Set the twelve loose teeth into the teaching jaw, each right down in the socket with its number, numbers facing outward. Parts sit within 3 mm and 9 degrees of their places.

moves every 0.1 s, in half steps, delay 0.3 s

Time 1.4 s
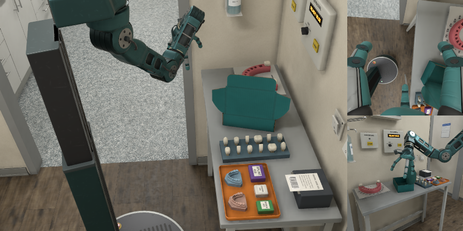C540 R497722626507597522590504457148t500416653i573542653m427542653e476696557

hold
R499504493499502497500t500506500i495497500m505497500
R497510485497504494500t500512500i490494500m510494500
R493520464495508485500t500511500i490494500m510494500
R491530439491514474500t500509500i491495500m509495500
R486542416490518465500t500506500i491495500m508495500
R482548402489518459500t500505500i497498500m503498500
R483544405489514462500t500505500i497498500m503498500
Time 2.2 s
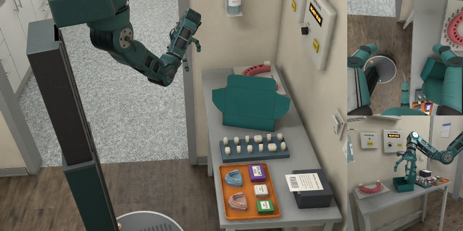C540 R496726619518597518587492451125t500429653i561535653m439535653e470702551

R488534420493510468500t500498500i495497500m505497500
R493524443495506476500t500509501i481489500m519489500
R496518463495502484500t500502500i499500500m501500500
R496510482t500508500i495497500m506497500
R498504495499500497500t500498499i509505499m491505499
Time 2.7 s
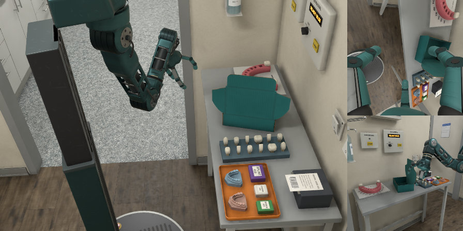C540 R493736597548587508574464443104t500435653i550529653m449529653e454714532

R500500500
hold
hold
B500500503
B500500512
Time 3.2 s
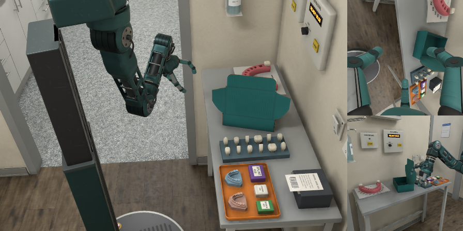C540 R493737594552585507573460444108t500437653i554531652m446531652e453715529

B500500524
R499500502 B500500537
B500500547
R497500501 B500500557
R497500500 B500500565
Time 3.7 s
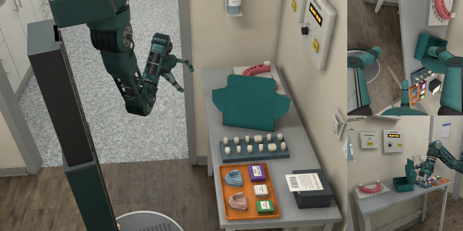C540 R488737598551585510576461448110t500437653i555532652m445532652e451715531

B500500572
B500500576
B500500579
B500500581
B500500580
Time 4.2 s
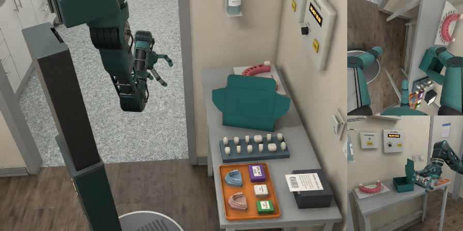C540 R463737611547585522586461468110t500437653i555532652m445532652e444715537

B500500577
B500500572
B500500566
B500500558
B500500549
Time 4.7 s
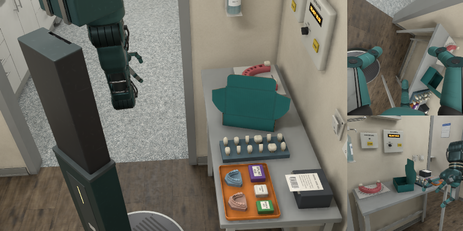C540 R431737617539585534592460494110t500437653i555532652m445532652e433715541

B500500538
B500500526
R502500499 B500500514
R504500501 B503500503
B511500493
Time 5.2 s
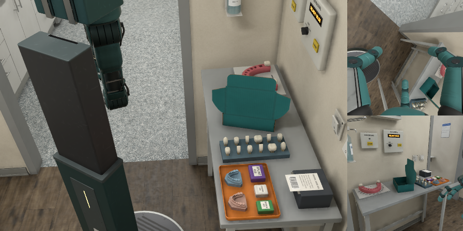C540 R412737617533585540591460509110t500437653i555532652m445532652e427715542

R502500501 B523500485
B535499479
B546499473
R507504508498502501500 B555498469
B562498466
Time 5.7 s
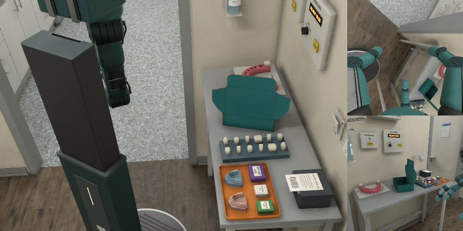C540 R419736623534585540592460506110t500437653i555532652m445532652e433715549

B566498463
B568498463
B566498462
B563498464
B558498467
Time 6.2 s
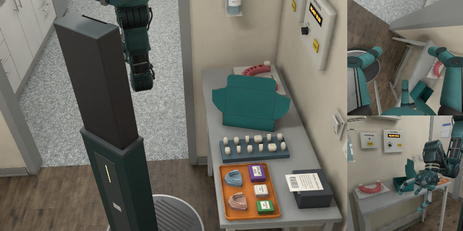C540 R453737651539585534592460494110t500437653i555532652m445532652e457715574

B550498472
B540499478
B529499484
B517499491
hold
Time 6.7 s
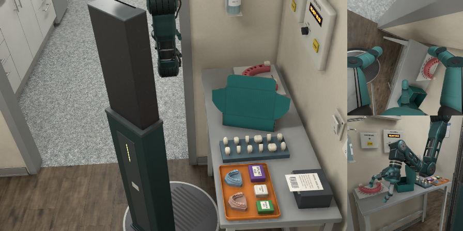C540 R487737671542586529591461484110t500437653i555532652m445532652e481715594

hold
R493498497
hold
hold
hold
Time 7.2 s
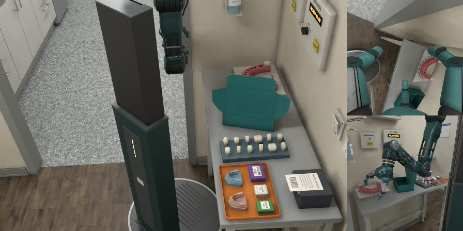C540 R491737672543585529590460482110t500437653i555532652m445532652e484715597

R503500501
hold
hold
hold
E499500
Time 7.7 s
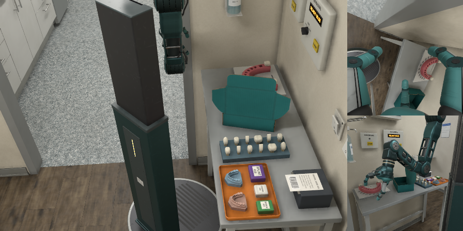C540 R491737673543585529590461482110t500437653i555532652m445532652e484715597

E486502
E459505
E425509
E396512
E382513
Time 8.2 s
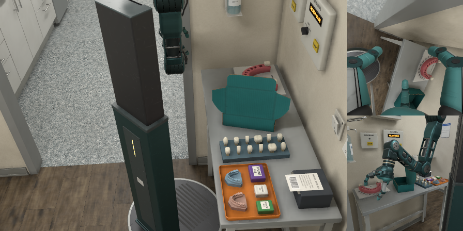C540 R491737673543585529590460482110t500437653i555532652m445532652e484715597

E387513
E411510
hold
hold
hold
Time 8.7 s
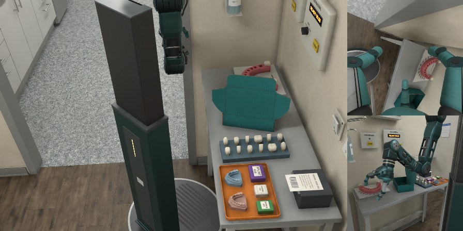C540 R491737673543585529590460482110t500437653i555532652m445532652e484715597

hold
hold
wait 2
R506496494501508498500t500507500i496498500m504498500
R513492485499516496500t500513500i491495500m509495500
R525486472500532492500t500513500i489494500m511494500
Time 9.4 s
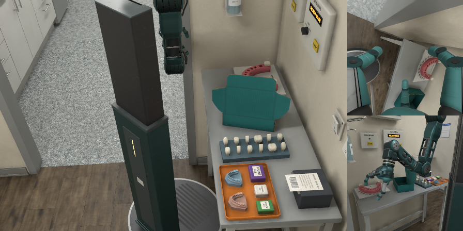C540 R491737673543585529590460482110t500437653i555532652m445532652e484715597

R536478459502546488500t500507500i489494500m511494500
R546470445507562485500i489494500m511494500
R550464438511572485500t500502500i490494500m510494500
R554462433515578484500t500507500i490494500m510494500
R554462433517578484500t500512500i490494500m510494500
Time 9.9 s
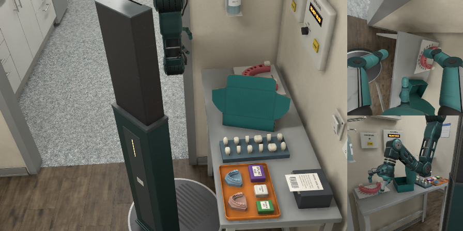C540 R498733665555582516579455459082t500450653i543525652m457525652e484716594

R551462434521578486500t500512500i490494500m510494500
R551462434526578485500t500512500i490494500m510494500
R552462432528576483500t500513500i491495500m510494500
R550462432529576482500t500513500i496497500m504498500
R550462432529576480500t500506500i496498500m504498500
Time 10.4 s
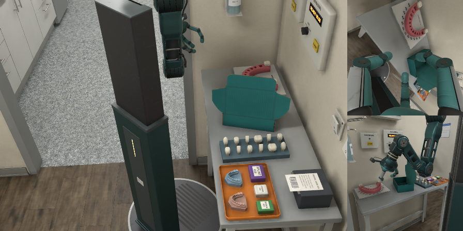C540 R512723647565574485526460412051t500463653i528516652m472516652e484716590

R548464431529574480500t500502499i497498499m503498499
R547462429528572477500t500507497i489494496m511494496
R546462426528574477500t500503499i497499499m503499499
R544462424527574475500t500506498i494497497m506497497
R543462421523574473500t500497501i505503502m495503502
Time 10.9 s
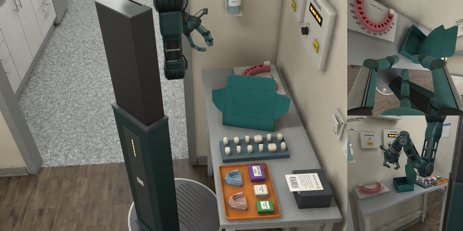C540 R524713628558572462458487410029t500476652i519511652m481511652e485717589

R542460419519572472500
R541460414516574474500t500497502
R538462411512574474500t500499501i502501501
R533462406509574476500
R530462401505572476500
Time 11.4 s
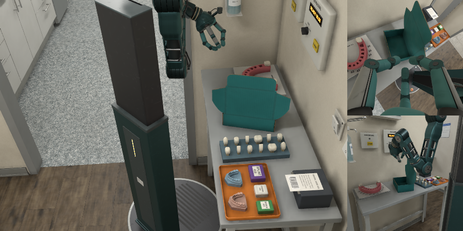C540 R535703607543571444412518456027t500478652i518511652m482511652e489716591

R528464394500570479500
R526468387496566484500
R524472380493560488500
R522484373492550493500
R518498372492538500500
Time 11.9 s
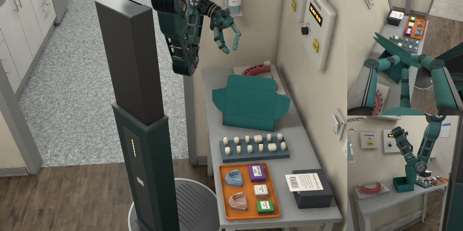C540 R542694581514570430410538520029t500477652i520511652m480511652e499715593

R518520374497522510500
R516542379503508518500
R518566395512496522500
R519584412520486525500
R521598431528478525500
